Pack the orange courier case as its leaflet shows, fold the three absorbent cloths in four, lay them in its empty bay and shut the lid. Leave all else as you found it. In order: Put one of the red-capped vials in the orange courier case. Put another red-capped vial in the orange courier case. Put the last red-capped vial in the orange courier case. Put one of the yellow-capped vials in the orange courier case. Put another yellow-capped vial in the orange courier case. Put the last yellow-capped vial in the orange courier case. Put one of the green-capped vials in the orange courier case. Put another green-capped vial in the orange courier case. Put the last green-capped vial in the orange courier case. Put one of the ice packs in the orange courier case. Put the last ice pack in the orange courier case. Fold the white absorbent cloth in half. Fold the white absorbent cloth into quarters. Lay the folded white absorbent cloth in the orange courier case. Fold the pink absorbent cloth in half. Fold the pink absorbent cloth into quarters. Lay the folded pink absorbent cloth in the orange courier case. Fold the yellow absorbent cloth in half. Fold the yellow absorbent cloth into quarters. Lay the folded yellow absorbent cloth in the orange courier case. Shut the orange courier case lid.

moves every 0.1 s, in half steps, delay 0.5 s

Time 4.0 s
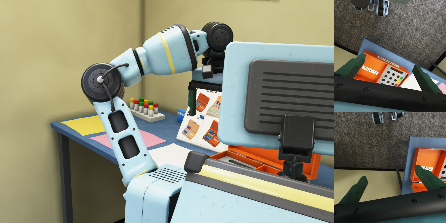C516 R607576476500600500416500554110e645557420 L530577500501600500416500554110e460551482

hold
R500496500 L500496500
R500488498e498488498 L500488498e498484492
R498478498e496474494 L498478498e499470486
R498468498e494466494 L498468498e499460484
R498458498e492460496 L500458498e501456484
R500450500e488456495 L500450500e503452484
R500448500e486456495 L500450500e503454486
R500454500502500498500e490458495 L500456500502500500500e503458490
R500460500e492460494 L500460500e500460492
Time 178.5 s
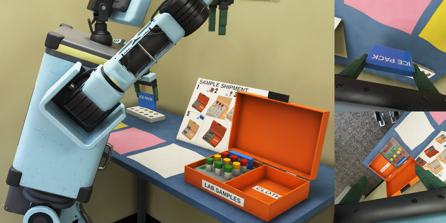C516 R536526560500600499485501599110e509507498 L481617703516597520422500563100e395557695

L551496413500506500500
L547498411500506500500
L545498409500504498500
L542498406500504498500
L540498406500506500500
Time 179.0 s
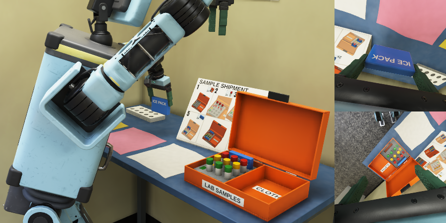C516 R536526560500600499485501599110e508507498 L496616679517597520425500566100e417562702

L540498406500506500500e616516473
L540498406500504500500e614512465
L540496404498504500500e611512456
L538496404498506500500
L536498406e602498438
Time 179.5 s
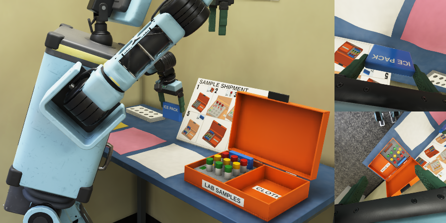C516 R536526560500600499485501599110e508507498 L509616651518597519429500570100e447569700

L536498404500504498500e594470435
L534498404500506498500e586464431
L532498404e581476425
L530498402498502500500e573472420
L528496403e565474416
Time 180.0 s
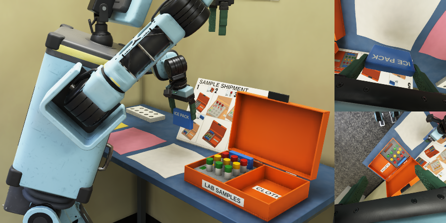C516 R536526560500600499485501599110e508507498 L519616627519597518431500572100e478572687

L526496403500502500500e557488411
L522500401e551500409
L522498399e546494407
L520500399e538474406
L520498401e530472406
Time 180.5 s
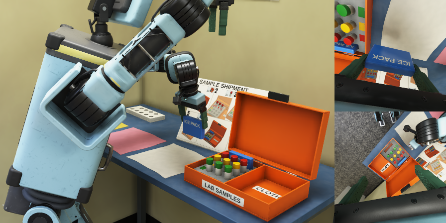C516 R536525560500600499485501599110e508507498 L527615600520597517433500574100e499563665

L522496403e522486405
L517506411e515504413
L514514427e508510428
L511530453e505518452
L505544476e503524478
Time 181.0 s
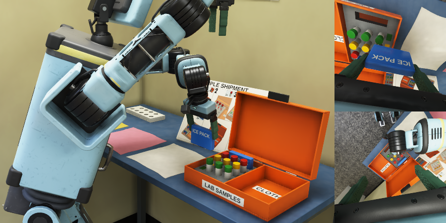C516 R536525560500600499485501599110e508507498 L533615572519597518433500575100e511559639

L502550492e500528492
L502548500e500526498
L500542500
L498538502
L500522500
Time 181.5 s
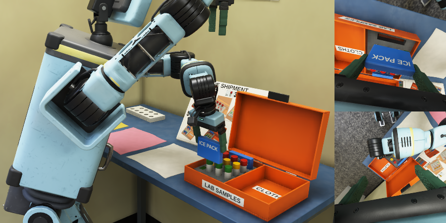C516 R536526560500600499485501599110e509507498 L536621555519597517434500575100e513563621

L500510500
hold
hold
L498502502
L498504502
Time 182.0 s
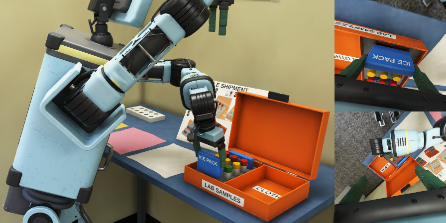C516 R536526560500600499485500599110e508507498 L536632555519597517434500575100e513569621

L498506502500498498500
L500510500
L500510500
L500508500
L500506500
L500506500
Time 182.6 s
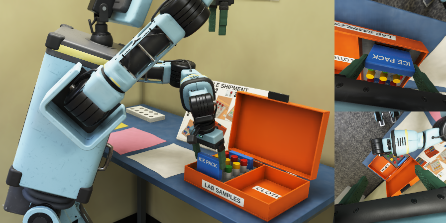C516 R536526560500600499485501599110e508507498 L536633555519597517433500575100e513570621

L500508500
L500508500
hold
hold
L500500500
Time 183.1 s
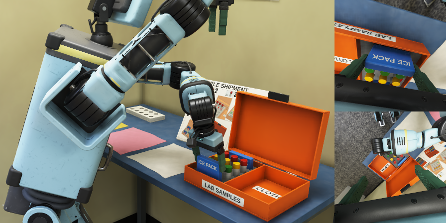C516 R536526560500600499485501599110e508507498 L536636555520596517433500574100e513571621

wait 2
L500506500
L500514500
L500518500
L500518500
L500516500
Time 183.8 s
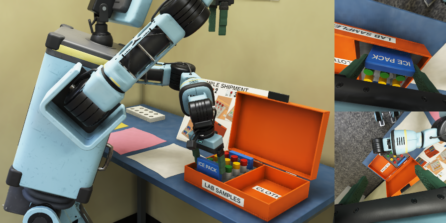C516 R536526560500600499485501599110e508507498 L536637555520596517433501574100e513572621

L500512500
L500506500
L500502500
hold
hold
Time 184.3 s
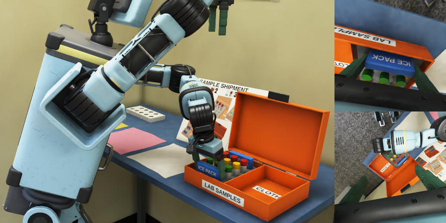C516 R536526560500600499485501599110e508507498 L536642555520596517433500574100e513575620

L500502500502500502510
hold
hold
hold
L500492500
L500480500
